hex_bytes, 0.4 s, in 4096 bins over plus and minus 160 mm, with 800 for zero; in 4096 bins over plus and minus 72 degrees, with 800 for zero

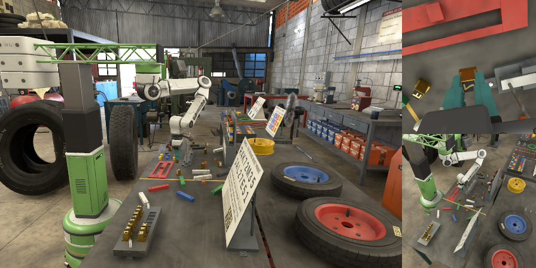R -140 514 1396, 0 100 0, 12 0 99, 17. Base. Camera 588, 0 25 97, 100 -1 0

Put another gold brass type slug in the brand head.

7734B77607FB801703FED800800800
